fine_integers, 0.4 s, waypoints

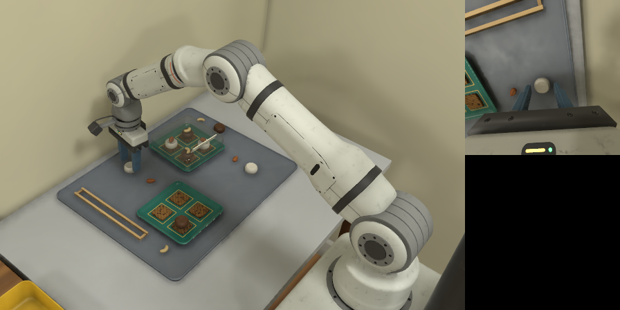R 746 -7 835, -1 0 -100, 99 -14 -1, 46. Base. Camera -72 684 1774, 44 -62 -65, -78 -63 7
74629,-656,83494,-23701,-20559,73,4585,0,0,0

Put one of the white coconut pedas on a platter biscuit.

74562,-642,82056,-23724,-20554,46,4585,-7,0,0
